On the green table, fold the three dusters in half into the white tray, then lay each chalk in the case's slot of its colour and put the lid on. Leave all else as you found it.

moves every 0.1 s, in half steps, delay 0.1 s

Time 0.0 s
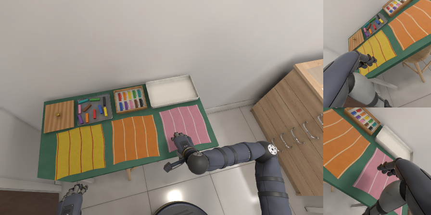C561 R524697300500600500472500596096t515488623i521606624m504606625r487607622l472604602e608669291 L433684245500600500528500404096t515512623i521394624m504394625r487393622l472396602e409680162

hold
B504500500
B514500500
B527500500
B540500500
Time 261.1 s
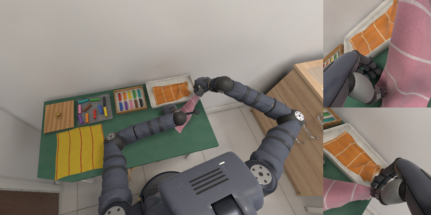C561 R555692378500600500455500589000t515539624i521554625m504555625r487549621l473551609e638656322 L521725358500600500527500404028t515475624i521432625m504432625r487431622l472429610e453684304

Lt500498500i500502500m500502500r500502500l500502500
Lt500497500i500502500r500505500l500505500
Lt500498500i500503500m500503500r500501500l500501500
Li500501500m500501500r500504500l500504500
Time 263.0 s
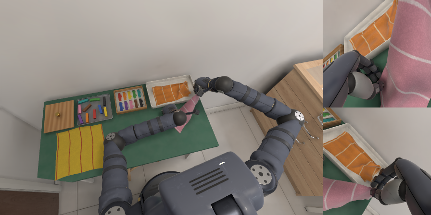C561 R555692378500600500455500589000t515539624i521554625m504555625r487549621l473551609e638656322 L521725358500600500527500404002t516459622i521443624m504441624r487444622l472442610e453684304

Lt500496499
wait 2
Lt500496499i500503500m500501500r500501500l500501500
hold
Li500504499
Lt500495499i499505499m500502500r500501500l500501500
hold
Lt500495498r500502500l500501500
Lt500495498l500502500
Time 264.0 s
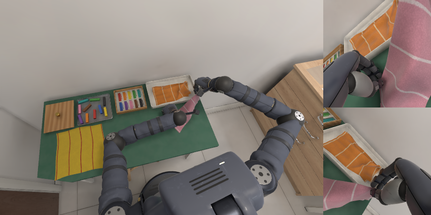C561 R555692378500600500455500589000t515539624i521554625m504555625r487549621l473551609e638656322 L521725358500600500527500404000t516457623i520443625m504445624r487447622l472445610e453684304

Lt500497499m500501500
Lt500499500i500503499m500499500r500499500l500499500
Lt500504501i501500500m500497501r500495500l500495500
L500498500t500508501i501498500m500496500r500493500l499492500
Lt500508501i500497500m500497500l500495499
Lm500498500l501497500
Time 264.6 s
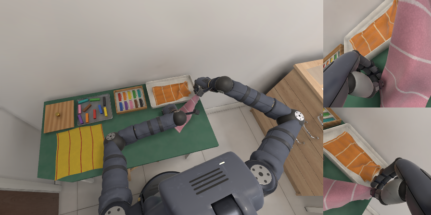C561 R555692378500600500455500589000t515539624i521554625m504555625r487549621l473551609e638656322 L521725358500600500527500404003t515461624i521443625m504442625r487444622l472442610e453684304

Lt500505500i500496500m500496500r500495500l501496500
L499494498
L497488499t500503500i500497500m500497500l500496500
R499496498 L496488499501500497500
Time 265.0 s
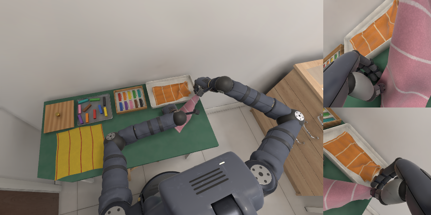C561 R555692378500600500455500589000t515539624i521554625m504555625r487549621l473551609e638656322 L521724357500600500527500404014t515468624i521439625m504438625r487438622l473436609e453684304

R499492496 L495488498502502493500t500503500i500497500m500497500r500498500l500497500
R497490492 L492486496502502489500
R497488491 L490482497502502489500t500504500i500496500m500496500r500496500l500497500e471496491
R499486490500502500500 L488480496504504486500e469496490
